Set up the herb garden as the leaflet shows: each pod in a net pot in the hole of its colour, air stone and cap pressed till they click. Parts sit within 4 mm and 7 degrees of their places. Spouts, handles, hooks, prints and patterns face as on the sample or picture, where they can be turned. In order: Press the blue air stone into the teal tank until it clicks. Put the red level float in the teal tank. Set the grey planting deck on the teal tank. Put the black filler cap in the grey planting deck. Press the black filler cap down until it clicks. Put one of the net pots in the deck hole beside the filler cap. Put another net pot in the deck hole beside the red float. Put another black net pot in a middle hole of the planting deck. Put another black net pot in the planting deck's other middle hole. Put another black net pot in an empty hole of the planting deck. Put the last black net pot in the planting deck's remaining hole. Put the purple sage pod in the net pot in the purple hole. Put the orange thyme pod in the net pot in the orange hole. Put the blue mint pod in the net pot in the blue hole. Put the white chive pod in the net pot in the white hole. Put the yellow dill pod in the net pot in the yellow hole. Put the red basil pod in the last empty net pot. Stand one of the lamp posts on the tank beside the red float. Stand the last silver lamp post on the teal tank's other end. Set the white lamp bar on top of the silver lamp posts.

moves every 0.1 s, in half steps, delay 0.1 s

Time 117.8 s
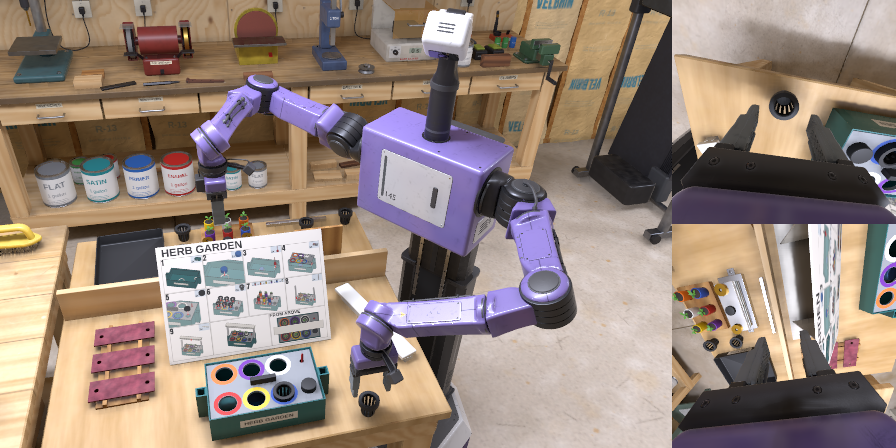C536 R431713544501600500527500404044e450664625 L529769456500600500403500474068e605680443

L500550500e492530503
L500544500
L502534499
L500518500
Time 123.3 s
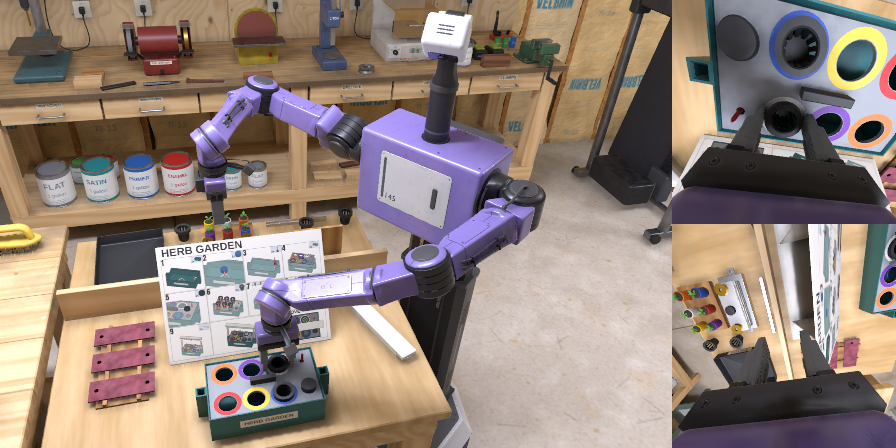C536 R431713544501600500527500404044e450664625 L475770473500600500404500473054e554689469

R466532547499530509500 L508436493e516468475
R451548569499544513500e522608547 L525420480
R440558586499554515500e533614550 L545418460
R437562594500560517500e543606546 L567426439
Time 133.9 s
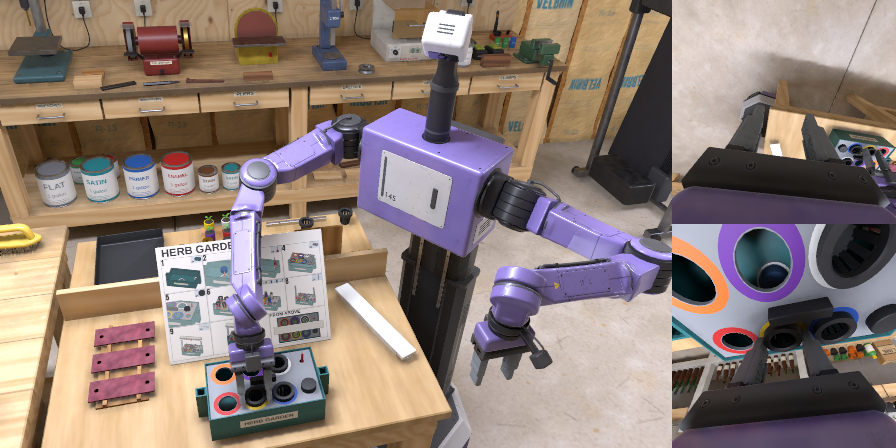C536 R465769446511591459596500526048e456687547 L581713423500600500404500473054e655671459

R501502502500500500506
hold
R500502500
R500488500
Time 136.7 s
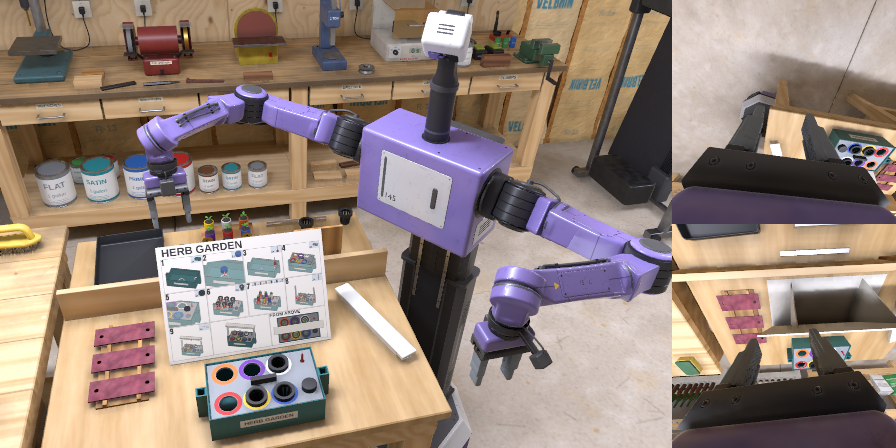C536 R405710530507598482592500540067e444665611 L581713423500600500404500473054e655671459

R447532617510494505500
R458562611510494505500
R472584602510494505500
R483598592510494505500
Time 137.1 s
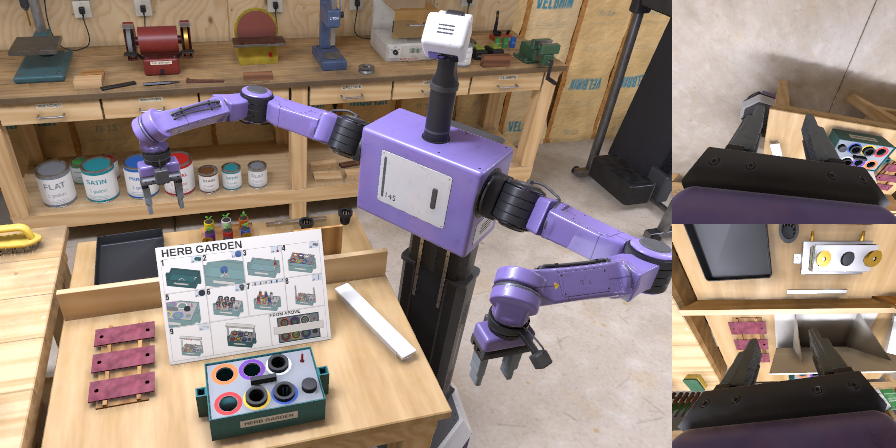C536 R395715552505599488590500544067e446670621 L581713423500600500404500473054e655671459

R491606584510496505500
R495608579508496504500
R494610577508496504500
R494610577508494504500
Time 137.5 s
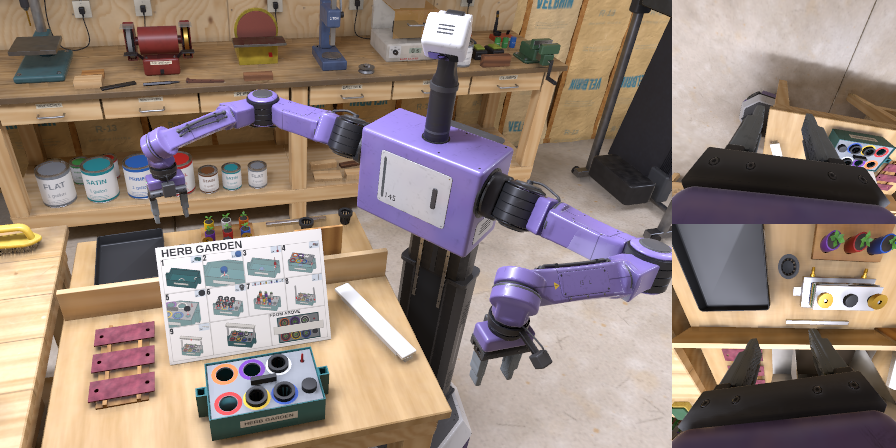C536 R393732566503600493589500546067e450676629 L581713423500600500404500473054e655671459

R495610579508496504500
R496608576506496504500
R497608572506496504500
R496596557506496504500
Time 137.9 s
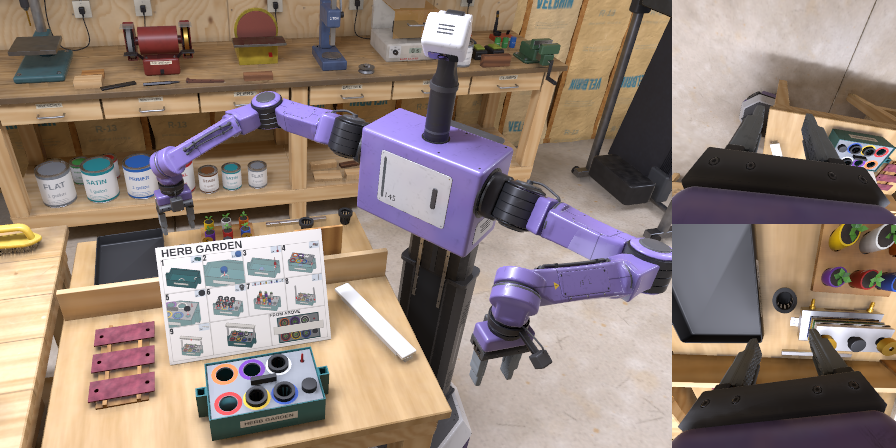C536 R392752579502600498587500549067e454680634 L581713423500600500404500473054e655671459

R496576536
R497552516
R500528504
R501512502
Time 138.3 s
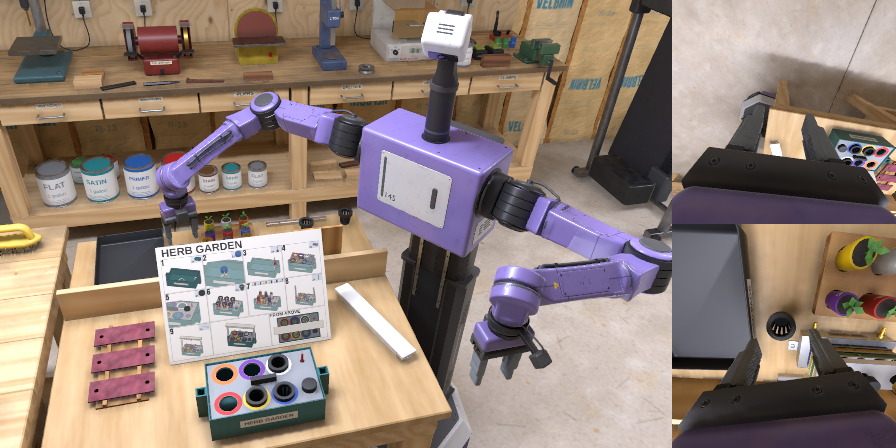C536 R391767587500600500586500550067e454680634 L581713423500600500404500473054e655671459

hold
hold
R500500500
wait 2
R496514501
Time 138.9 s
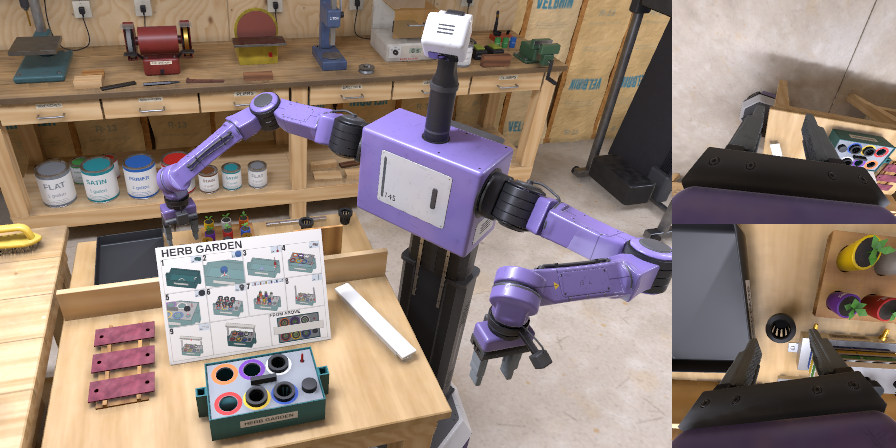C536 R391768587500600500586500550067e453680633 L581713423500600500404500473054e655671459

R492528503
R491544503
R492550503
R494546502
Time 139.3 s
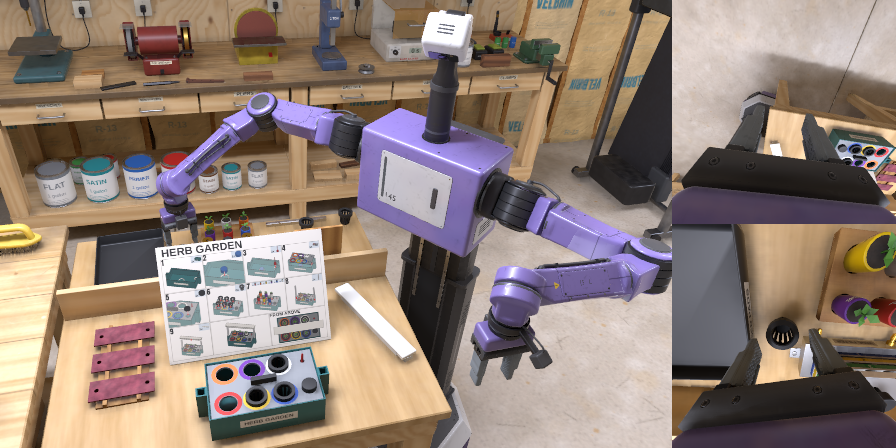C536 R390774588500600500587500550067e452680631 L581713423500600500404500473054e655671459

R498534501
R501520502
hold
hold
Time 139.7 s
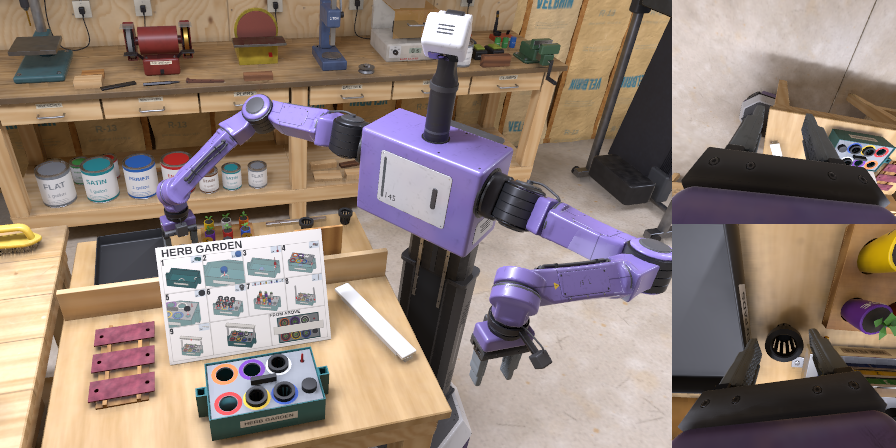C536 R390779588500600500586500550067e449680627 L581713423500600500404500473054e655671459

hold
R500500500500500500478
hold
hold
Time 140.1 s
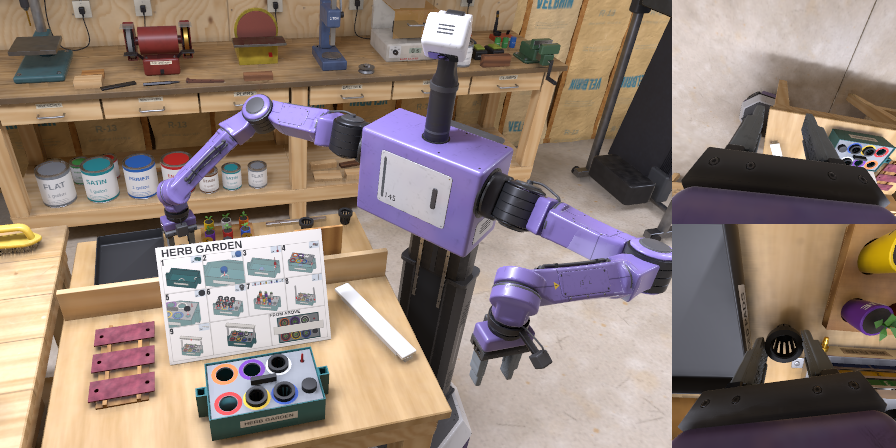C536 R390780588500600500587500550049e449680627 L581713423500600500404500473054e655671459

hold
R500494500
R502474499
R500448496
R506422481
R511404462500502500500
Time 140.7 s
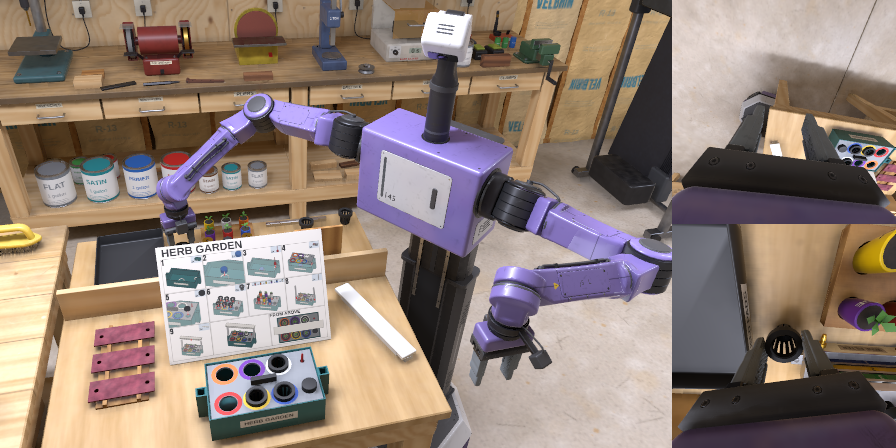C536 R390777588500600500586500550048e451680629 L581713423500600500404500473054e655671459

R516398441
R521396424500504500500
R524400414500504500500
R525400412500506500500
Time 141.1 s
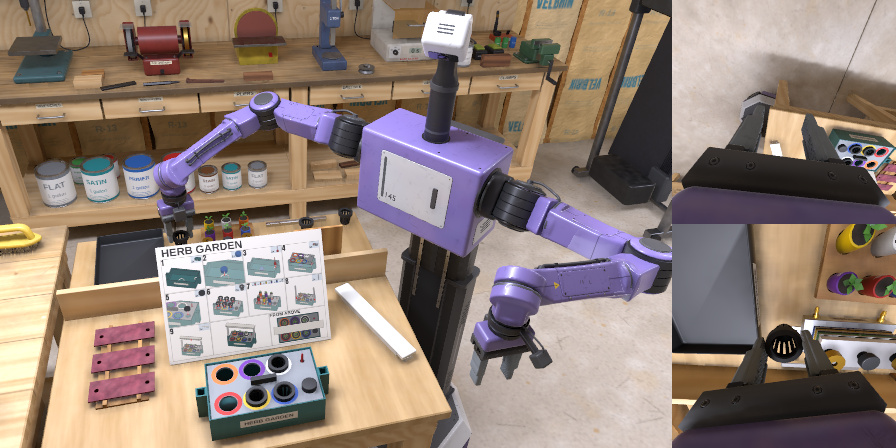C536 R392758579499600500587501549048e453680633 L581713423500600500404500473054e655671459

R525400412
R526400414501506497500
R524400414e474472458
R524402414499506498500e474476454
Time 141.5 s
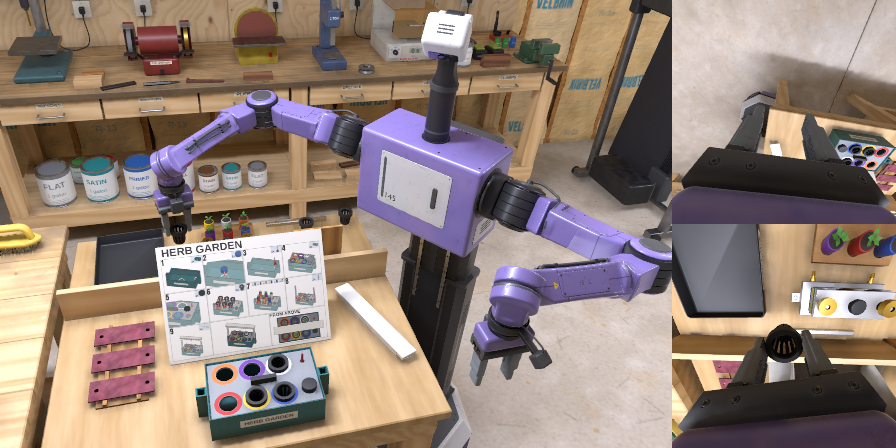C536 R397740563499600500589501546048e450676628 L581713423500600500404500473054e655671459

R526402414e476472447
R526402414500506500500
R526400414
R525402412500506500500
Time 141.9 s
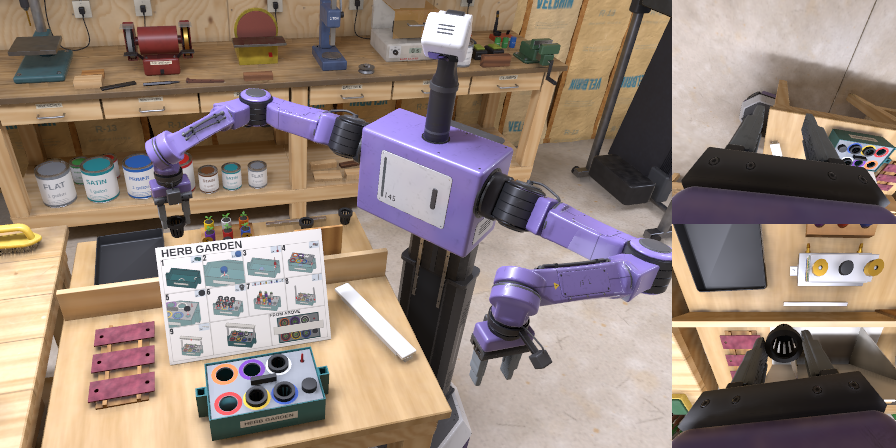C536 R401725550500600500590500544048e446671619 L581713423500600500404500473054e655671459

R528406409
R532414407500506500500
R542432401500506500500
R553454395500508500500
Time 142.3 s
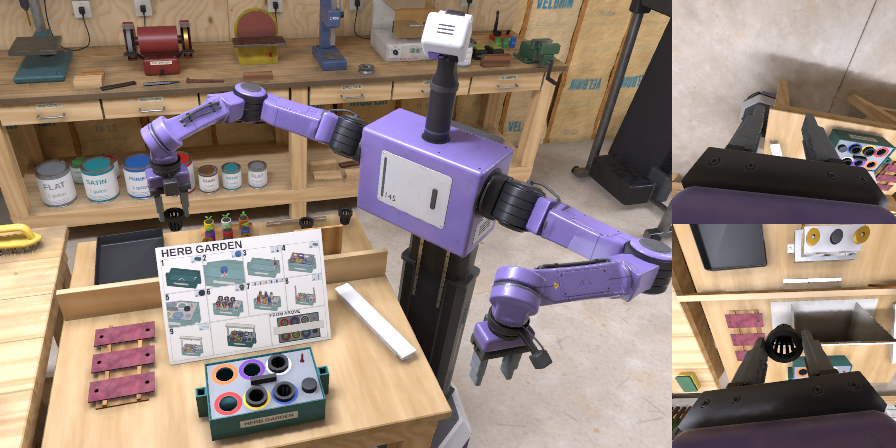C536 R406706532500600500591500541048e443662606 L581713423500600500404500473054e655671459

R565486393e500472419
R572516395500506500500e501488427
R573548405498506501500
R575566415497506499500
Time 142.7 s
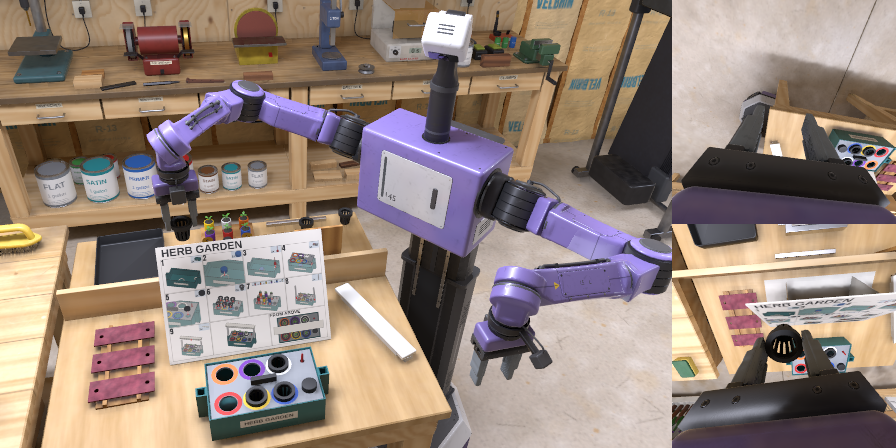C536 R417701513500600501593500537048e443655592 L581713423500600500404500473054e655671459

R574580424497506499500
R573584426
R573586426498504501500e504524437
R573586426500504500500e507530433
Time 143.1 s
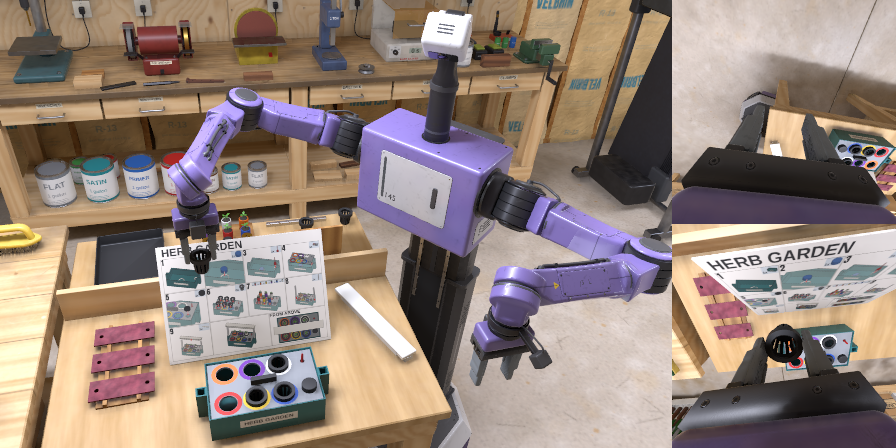C536 R428712500500600500594500534048e444657581 L581713423500600500404500473054e656671459

R573586426500506500500
R573584426
R571586427498506501500
R572586429e527540422
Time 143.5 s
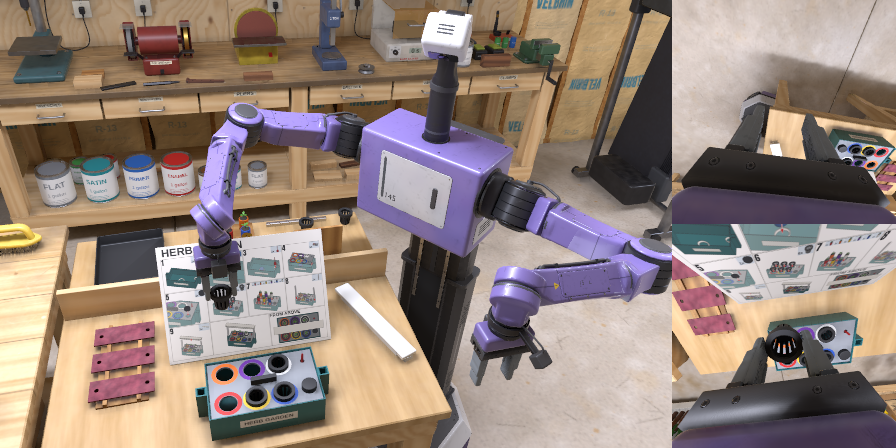C536 R442727486500600501595500531048e446661567 L581713423500600500404500473054e656671459

R569586432498504501500
R564586436498504501500
R545576454
R523562475
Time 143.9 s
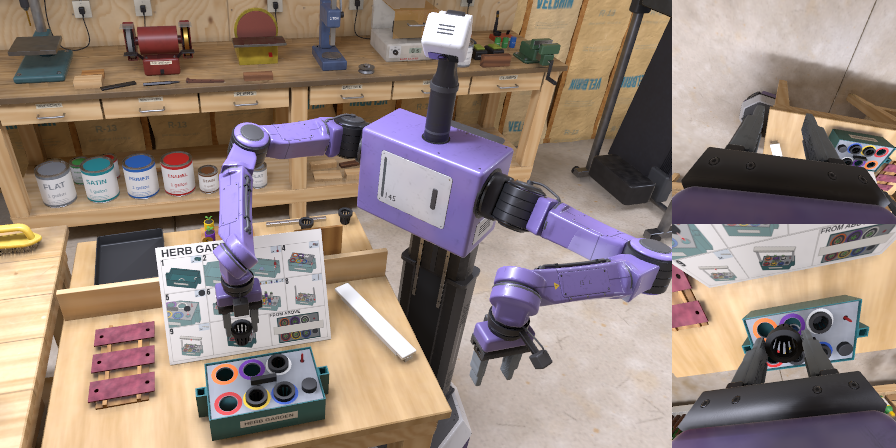C536 R454742474500600501596500528048e452668553 L581713423500600500404500473054e655671459

R508540493
R502520499
hold
R498502501
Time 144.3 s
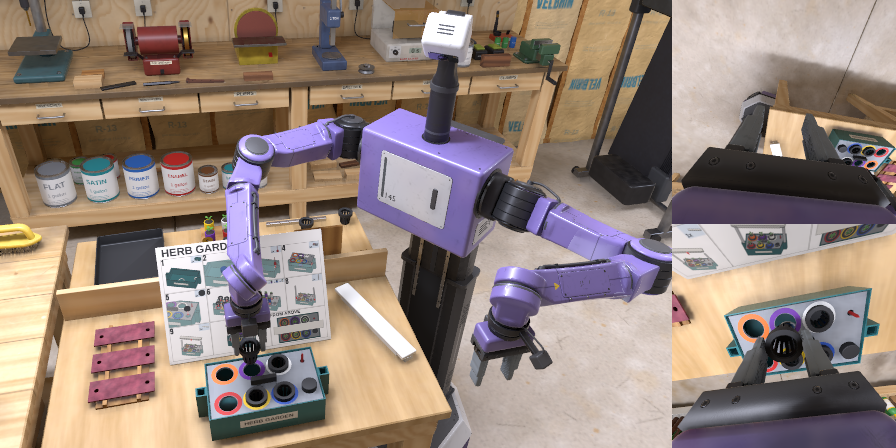C536 R459753469499600501596500527048e454672549 L581713423500600500404500473054e655671459

hold
hold
hold
hold
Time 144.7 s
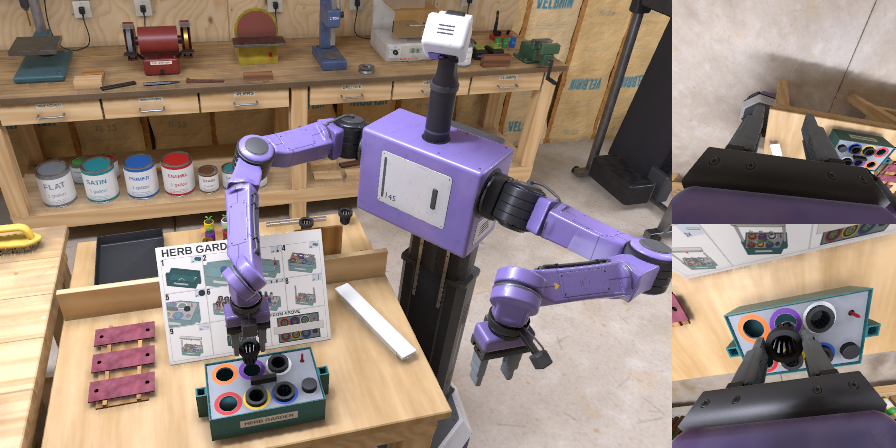C536 R459753469499600500596501527048e454672549 L581713423500600500404500473054e655671459

hold
R503518501
R503538501
R503558501499500498500e502534493
R501564502e504542492
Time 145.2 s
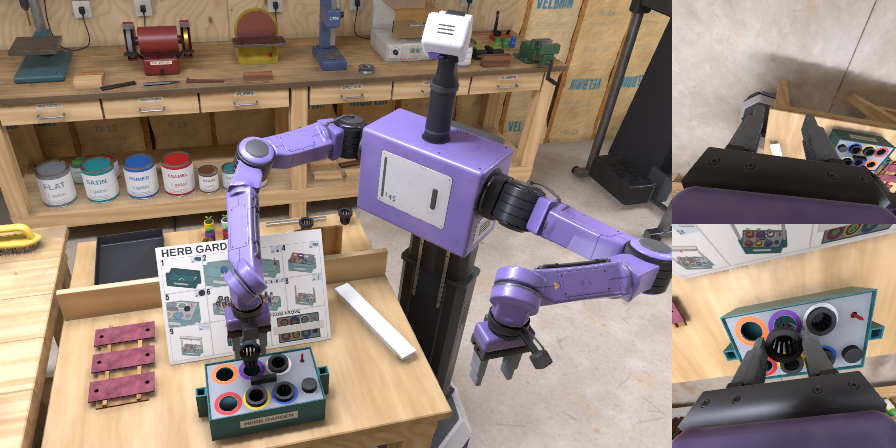C536 R459756469499600500596501527048e454673548 L581713423500600500404500473054e655671459

R503562501e505540492
R501554502e506532493
R502540499
R500528500
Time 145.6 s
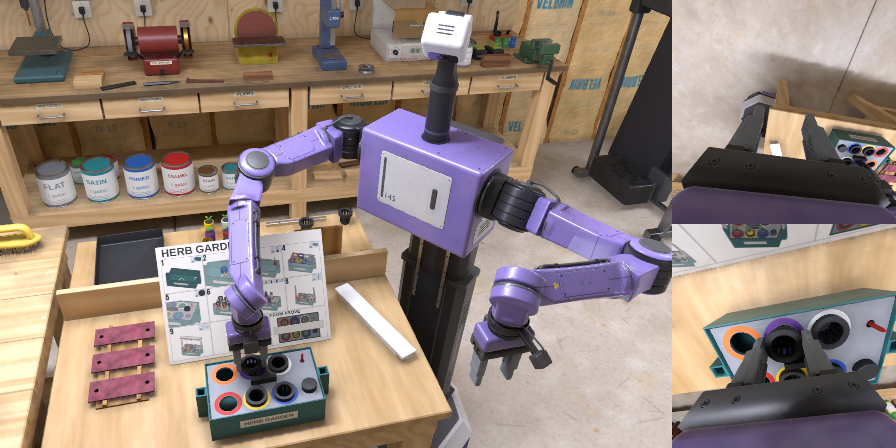C536 R459768469500600500596500527048e455680547 L581713423500600500404500473054e655671459

R500516500
hold
hold
R500502500500500500506
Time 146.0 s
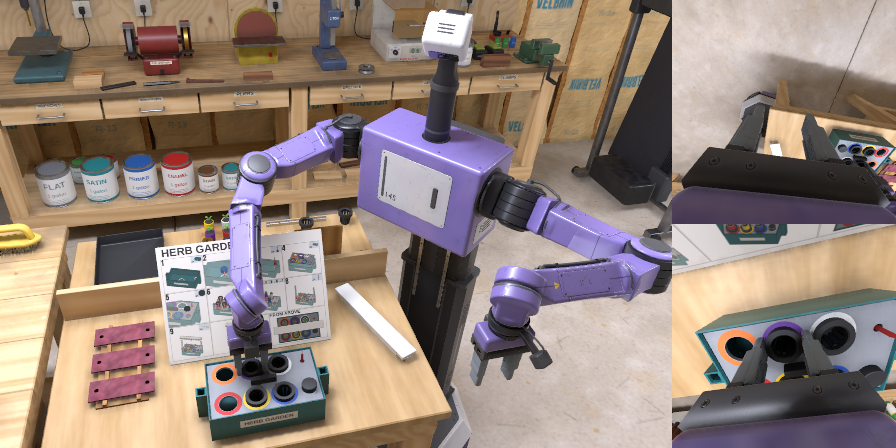C536 R459770469500600500596500527048e456682546 L581713423500600500404500473054e656671459

hold
hold
hold
R498498501 L496500501500500500514
R498476501 L480498514
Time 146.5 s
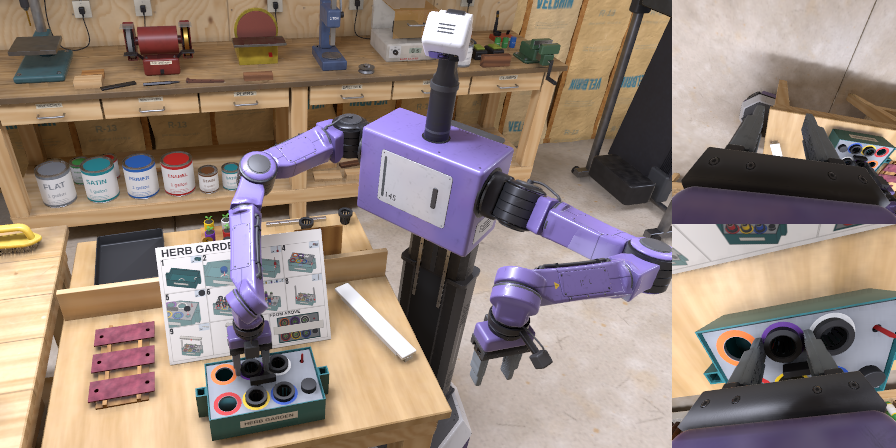C536 R460770469500600500596500527054e456682546 L581713423500600500404500473054e656671459

R499448503 L455498529
R495418515 L427496550500498500500
R488402532e471444543 L407494566500496500500e444474465
R477396553e462440565 L395492575e432472461
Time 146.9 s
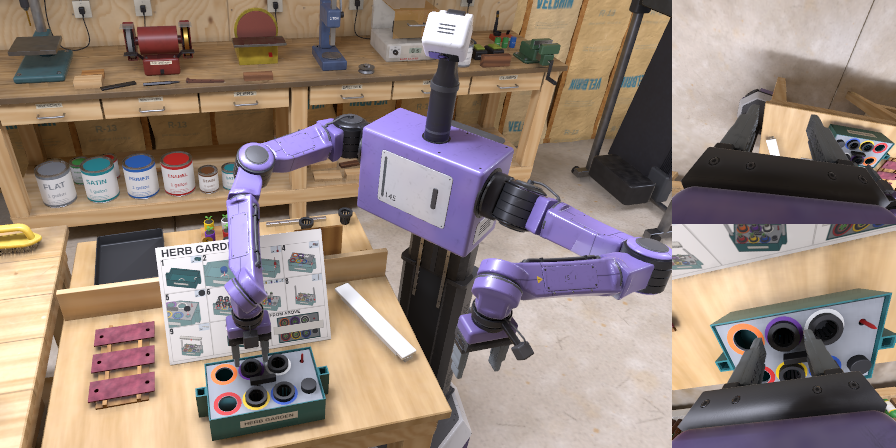C536 R459760470500600500596500527054e454677548 L572713429500600500404500473068e652669457

R471396571e459444579 L391494579500496500500
R466396581e462442589 L390494577500496500500
R467396583e469446590 L390494577500496500500
R467398585e475452594 L392494576501496502500
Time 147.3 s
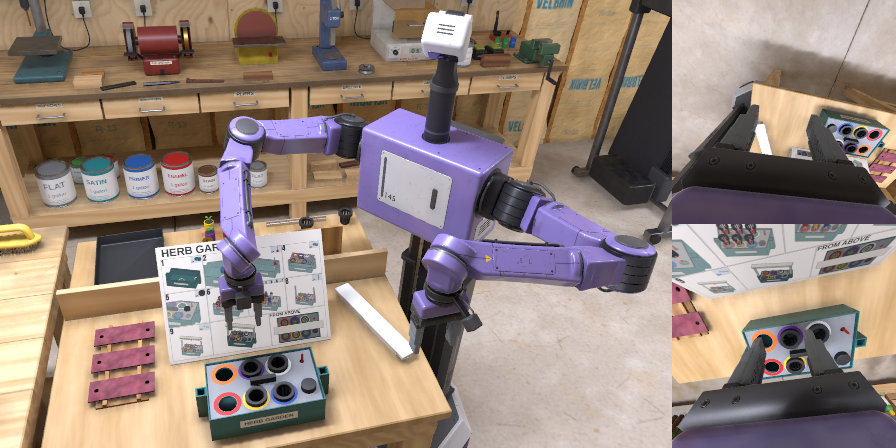C536 R455744481500600499596500527054e447667562 L555712440501600500404501470068e638663450

R467402589e481458599 L392494576501496502500
R463410595e485470604 L392494576501496502500
R459418603 L390494577501496502500
R455430608 L388492578501496502500
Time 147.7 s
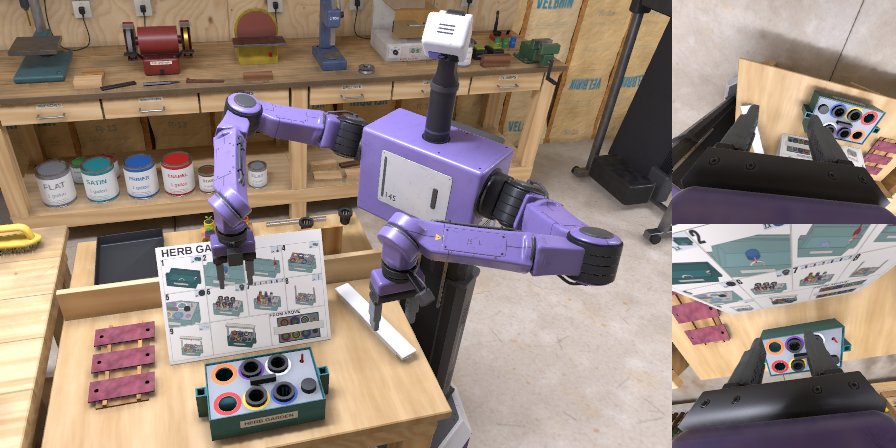C536 R449727496500600499596501527054e443659580 L536711454501600500405501468068e619656446

R455442615 L390492577499496503500e380474515
R453456620 L390492577499496503500e381480523
R451468622 L390494577501496502500e381486531
R450482625 L389494575501496502500e383486541
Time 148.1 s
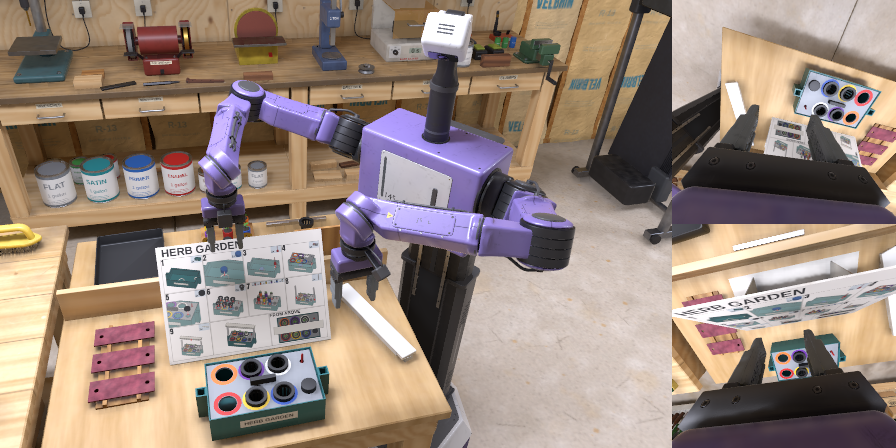C536 R439715519500600499596500527054e443658600 L514710470501600500406501466068e598651448

R451492621 L389494575e384490549
R459498603 L389492575501496502500e387496557
R471500577 L389494575501496502500e390502566
R484500544 L393496574499496503500e395508573
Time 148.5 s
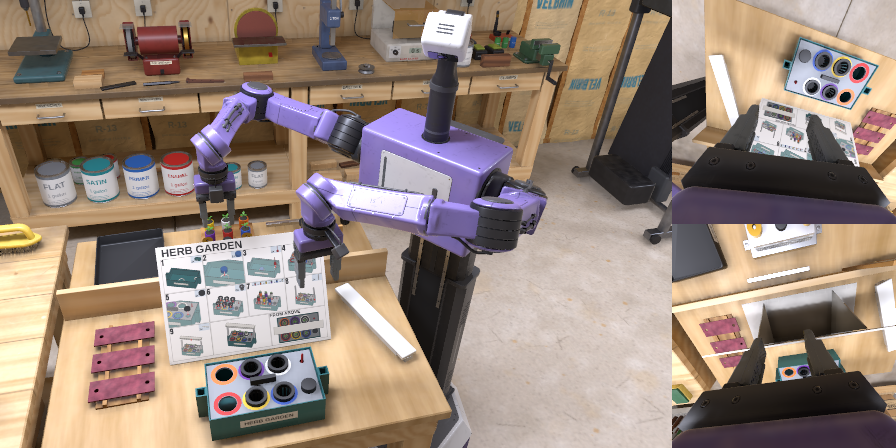C536 R431713538500600499596500527054e446666620 L494709483501600500407501463068e576649456

L399504567499496503500e404514576
L424518549
L455532527
L480528509
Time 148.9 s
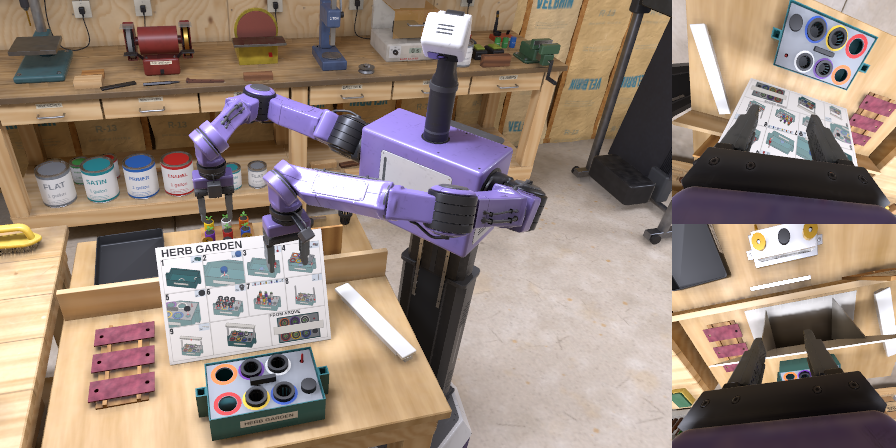C536 R430713542500600500596500527054e448669624 L478710495501600500408501461068e559651469

hold
L499502498
R500500500
L500500500
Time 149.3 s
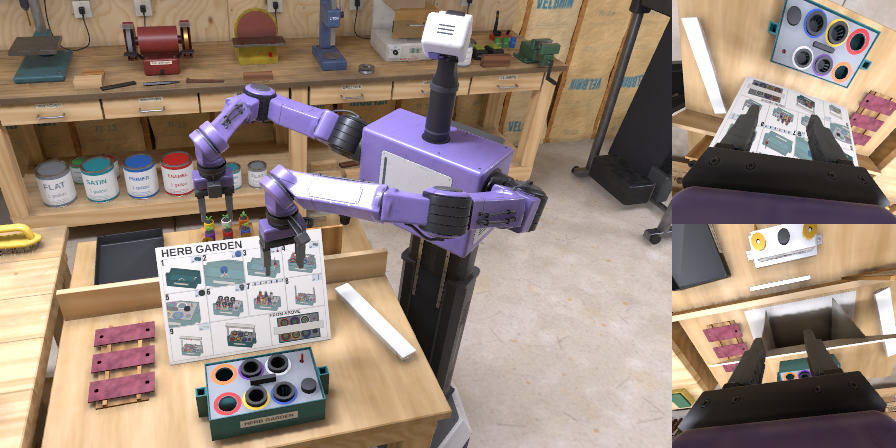C536 R430713542500600500596500527054e448669624 L477713495500600500408500461068e557653471

hold
B500500496
B499500488
B498500478
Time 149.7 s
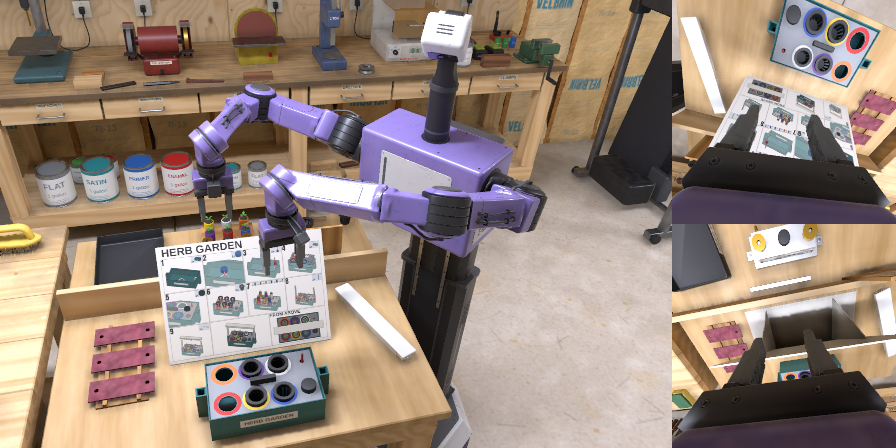C536 R430713543500600500596500527054e448669624 L476713495500600500408500462068e557653471

R501500504500502500500 B497500470
R500500506 B497500462
L500500504 B496500454
L499500503 B495500447
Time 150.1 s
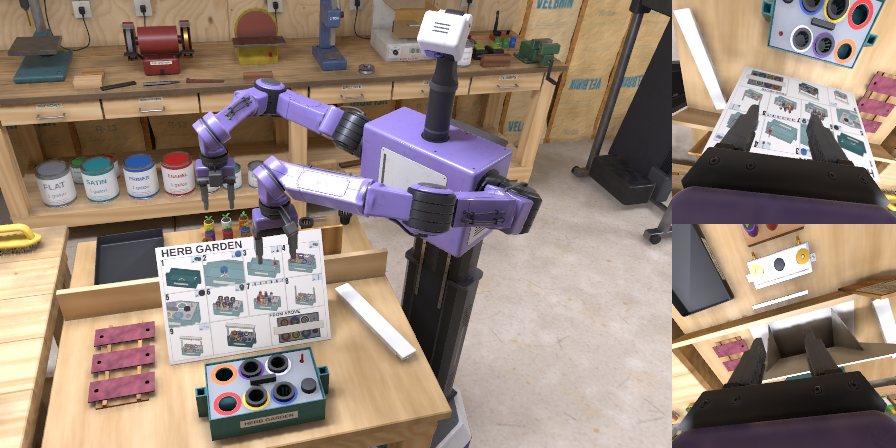C536 R429713555500600500598500518054e454669635 L472713504500600500405500469068e549653473

B495500440
R501498502 B495500434
B494500429
R500500503 B493500425
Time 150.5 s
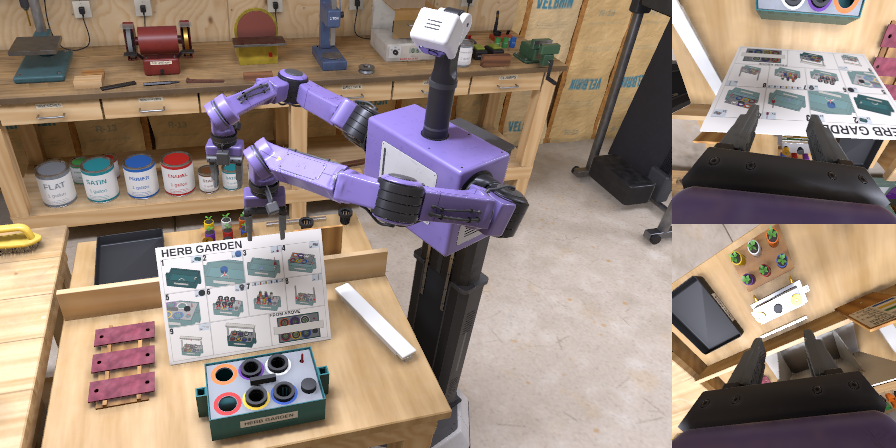C536 R431713582500600500600500501054e469669656 L464713524500600500401500486068e535653480

L501498502 B493501421
B493501418
B493501417
B493501416
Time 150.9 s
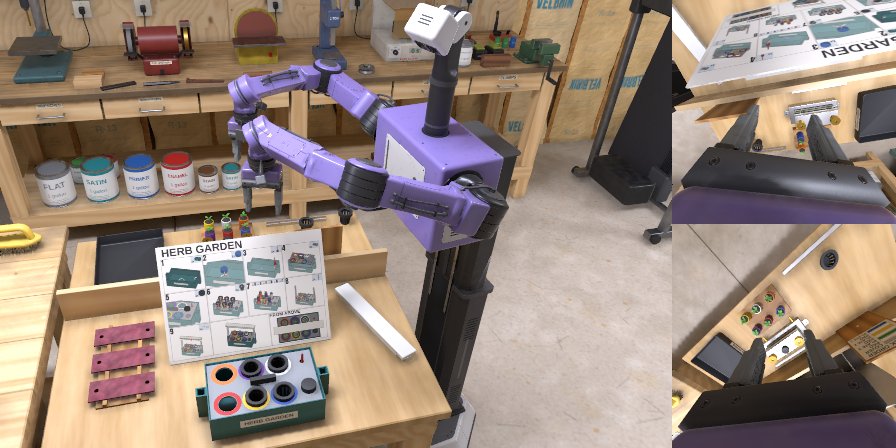C536 R441713621500600500597500475054e494670679 L459713557500600500401500512068e518653493

B493501416
B493501416
R503498499 B493501419
B493501421
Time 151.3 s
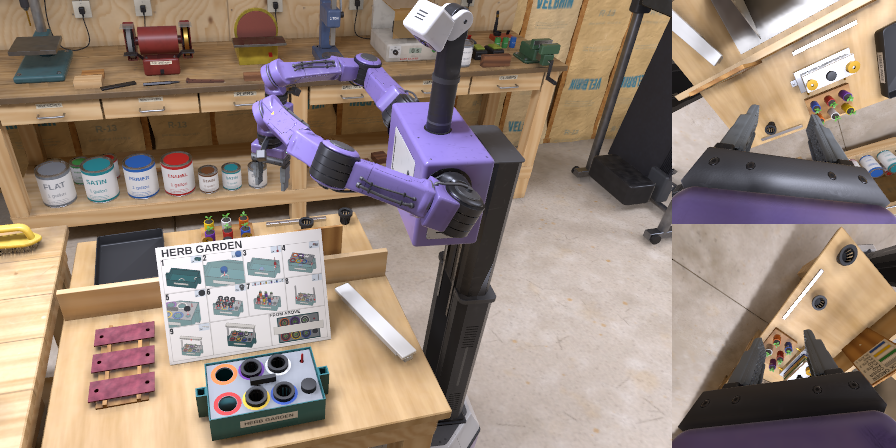C536 R461713653500600500588500452054e527670697 L461713587500600500407500537068e504653511

B493501425
L501500498 B494501430
B495500436
R499500498 B495500442
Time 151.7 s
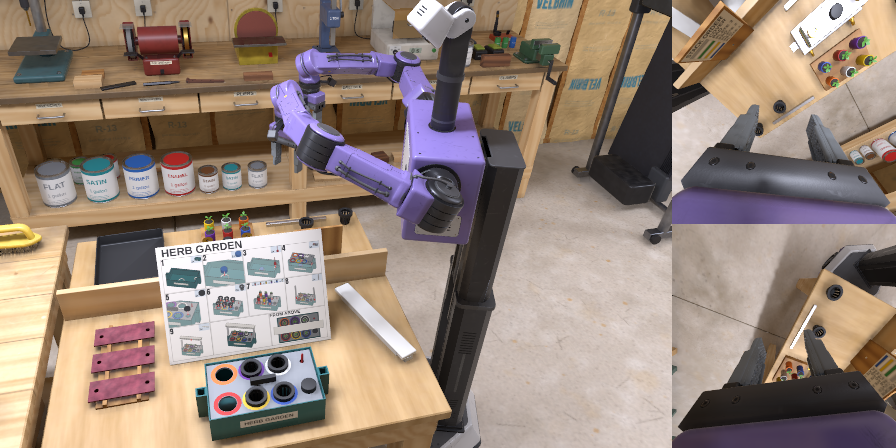C536 R485713677500600500575500434054e559670706 L471713613500600500417500556068e495653530

B495500447
R498500498 B496500454
B497500463
L498500498 B498500471
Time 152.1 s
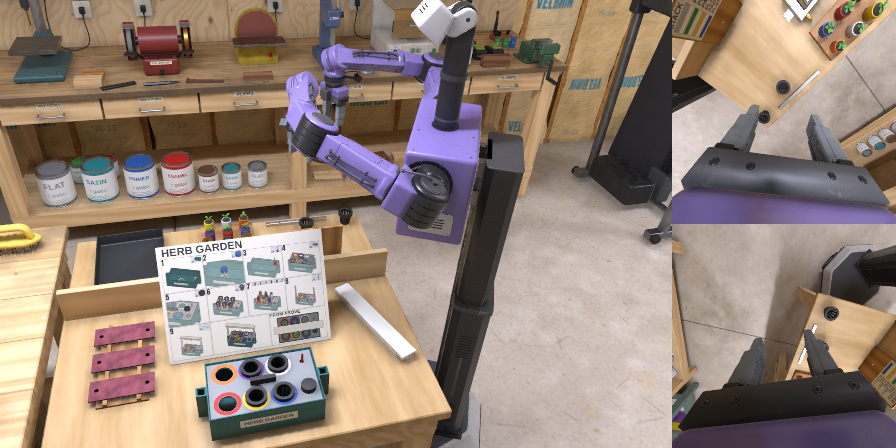C536 R503713690500600500564500423054e583670708 L480713628500600500426500568068e491653544

R496500498 L496500496 B499500480
B499500488
R496500496
hold
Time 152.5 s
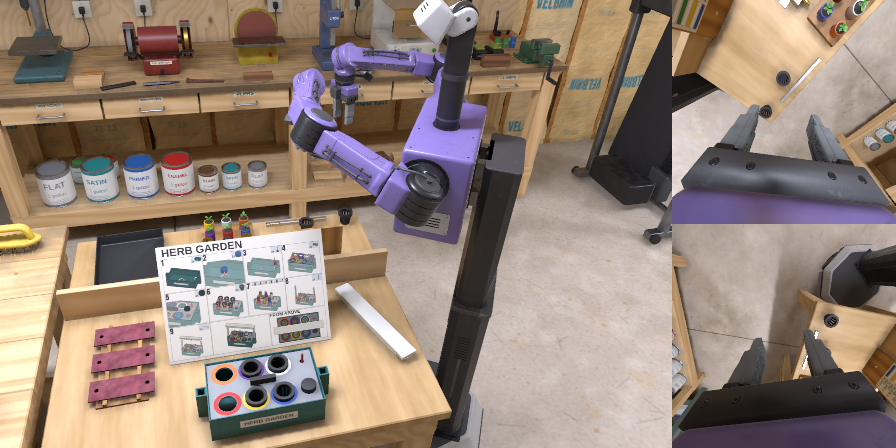C536 R510713694500600500560500420054e592669707 L483713633500600500430500571068e490653550

hold
hold
hold
L500522500
L500550498
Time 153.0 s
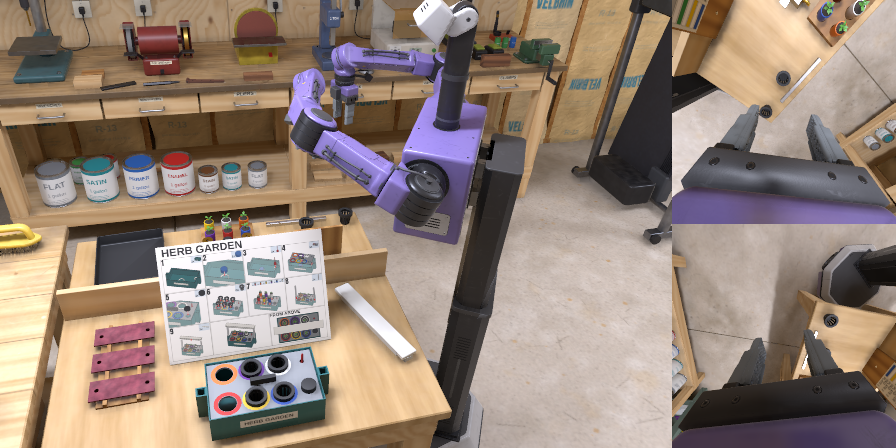C536 R510713694500600500560500420054e592669707 L483713633500600500430500571068e490653550

L500584496
L498606496e486550504
L498620496500498500500e486562506
L498626498e488570506
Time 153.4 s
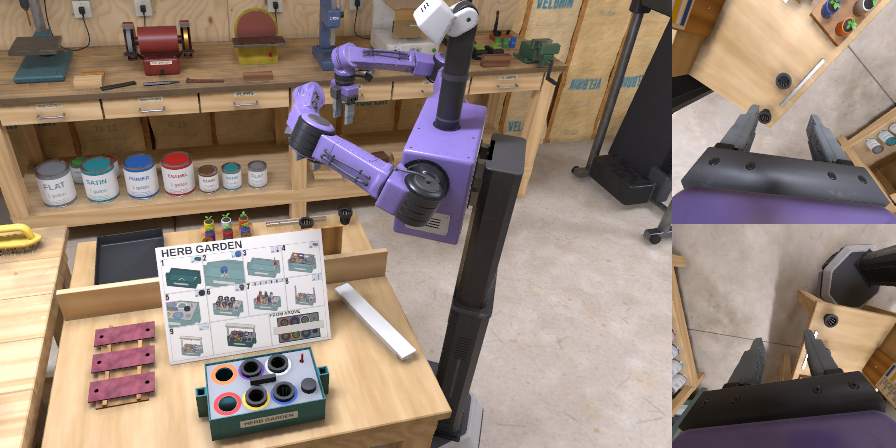C536 R510713694500600500560500420054e592669707 L483723633500600500430500571068e489658550

L498626496
L500624496
L500622496
Re498500500 L500614498e504566512
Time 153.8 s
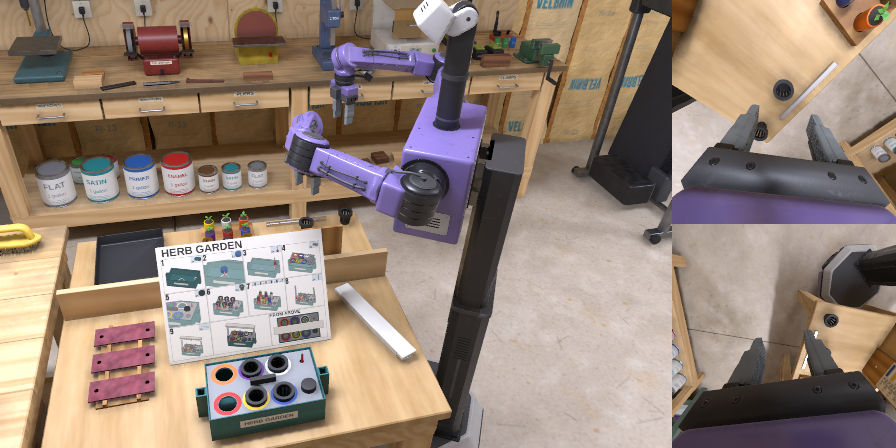C536 R510713694500600500560500420054e592669707 L483748632500600500429500571068e487670552

L500592498502498500500
L498566498
L498538498
L500518500
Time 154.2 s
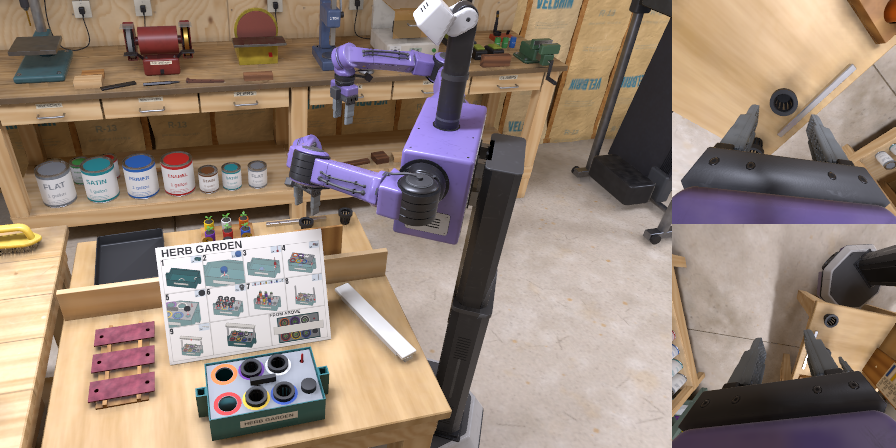C536 R510713694500600500560500420054e592669707 L483765632500600500429500570068e488680554

hold
hold
hold
L500514498
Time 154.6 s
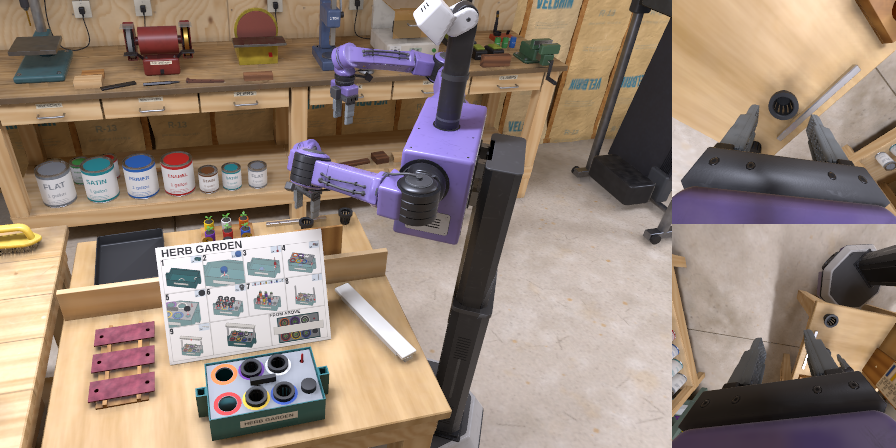C536 R510713694500600500560500420054e592669707 L483768632500600500429500570068e489681555

L502530498
L502546500
L500550500
L500544500
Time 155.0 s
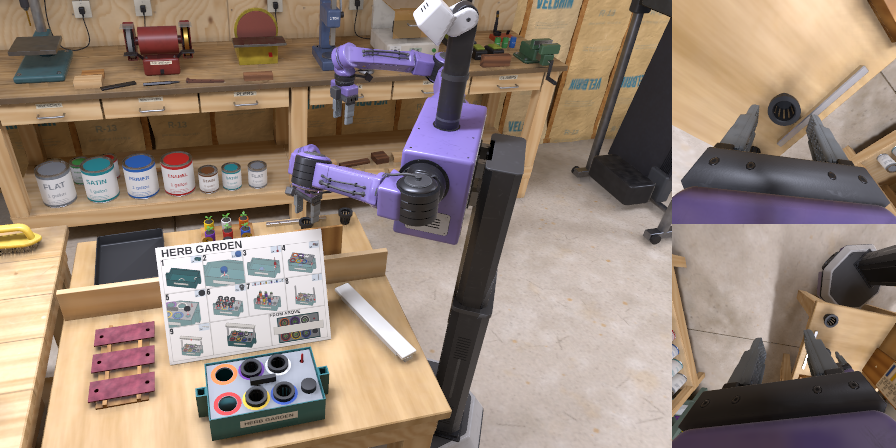C536 R510713694500600500560500420054e592669707 L483774632500600500429500570068e489684555

L500534500
L502520500
hold
hold
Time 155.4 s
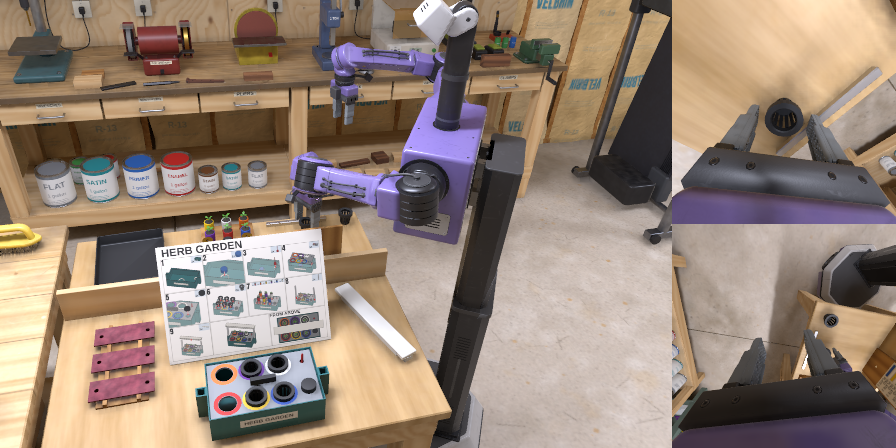C536 R510713694500600500560500420054e592669707 L483780632500600500429500570068e491688557

hold
L500498500500500500478
hold
hold
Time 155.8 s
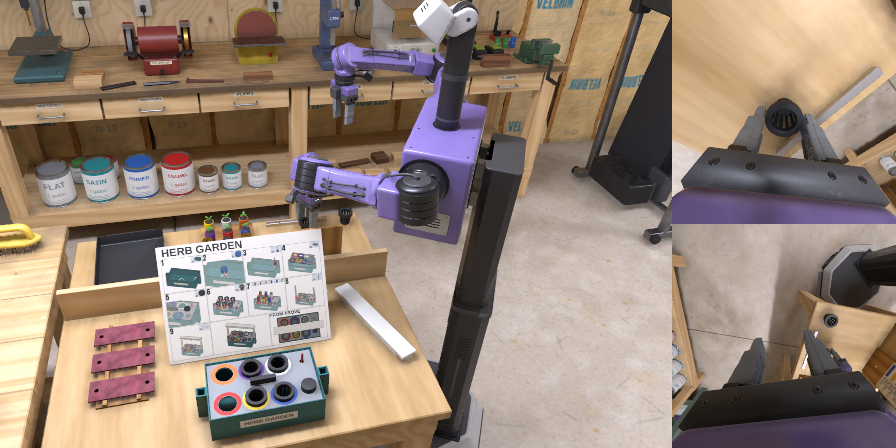C536 R510713694500600500560500420054e592669707 L483780632500600500429500570049e491688557

L500500500
L500496500e498508496
L500474500e494490496
L498448494e484470484
L495422476500496500500e473442467
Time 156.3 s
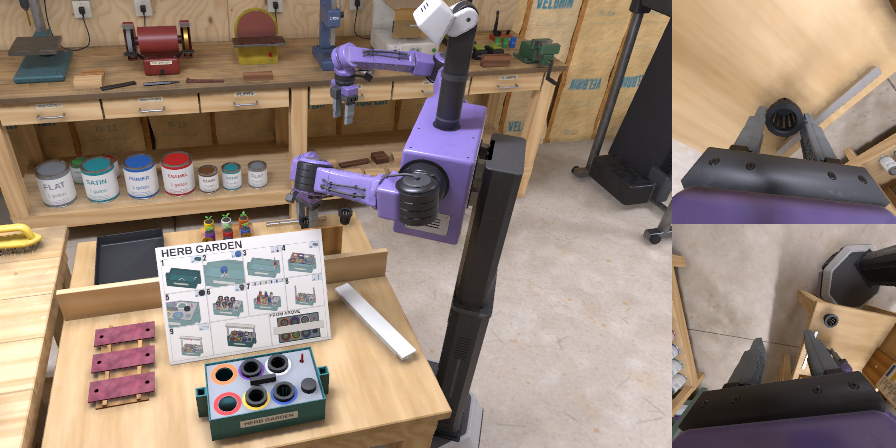C536 R510713694500600500560500420054e592669707 L483778632500600500429500570049e491688556

L491408452500492500500e461428445
L486404426500488500500e458422421
L484408406498486500500
L483410398498484498500
